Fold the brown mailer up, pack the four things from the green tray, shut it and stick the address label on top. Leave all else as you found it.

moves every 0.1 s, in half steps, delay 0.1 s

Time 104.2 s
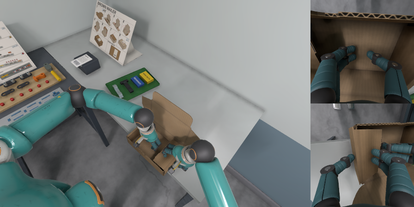C552 R521672311471592526432461563040t500473646i512529647m488530647e549632223 L497684333509600503427505568025t500519644i512477646m488478646e423629360

R500504502502500502500
Rt500506499i500496499m500495499
Rt500506499
hold
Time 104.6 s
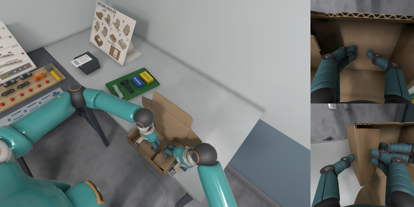C552 R521672311470591527433459562035t500474645i512526646m488527646e549633222 L497684333509600503427505568025t500519644i512477646m488478646e423629360

R498504504493500493500
R493508505481500477500
R493512507472500466500
R495518505470500466500
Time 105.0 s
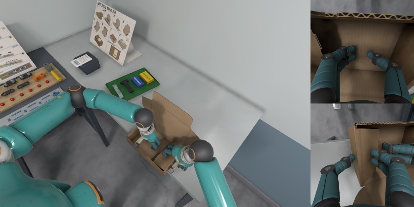C552 R521673311480596518429473565033t500475645i512525646m488525646e548628231 L497684333509600503427504568025t500520644i512477646m488478646e423629360

R498526504473500472500m500499500
R500534502480500481500
R500534500487500488500t500506499i500498500m500498500
R500526498t500507499i500497500m500497500
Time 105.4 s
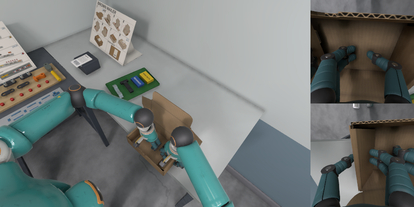C552 R521678311498600502426498568031t500477645i512525646m488525646e545627240 L497684333509600503427505568025t500519644i512477646m488478646e423629360

R500518500498500498500t500507498i500496500m500496500
R500512500t500507498i500495500m500495500
Rt500508497i500495499m500495499
Rt500509498i500495499m500495499
